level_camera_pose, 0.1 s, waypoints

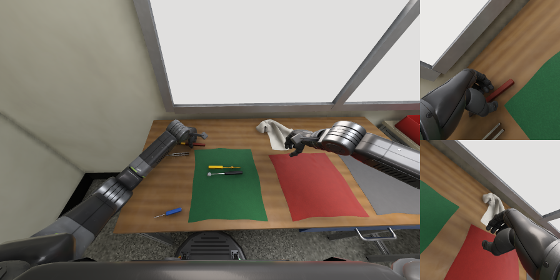R 337 473 353, -1 100 0, 1 0 100, 26, tips 15 27 125, 21 67 125, 4 67 125, -13 67 122, -27 70 109. L -94 589 487, 0 100 0, -18 0 -98, 29, tips 15 -25 124, 21 -69 125, 4 -69 125, -13 -70 122, -27 -72 109. Base. Head 0 49. Camera 1445, 0 76 65, 100 0 0
R584618338499600500501500600026t500500500i500500500m500500500r500500500l500500500 L477647372500600500482500402029t500500500i500500500m500500500r500500500l500500500 B500500500 E500500

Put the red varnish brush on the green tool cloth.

R584618338499600500501500600027 Lt500499500i500501500m500501500r500502500l500501500
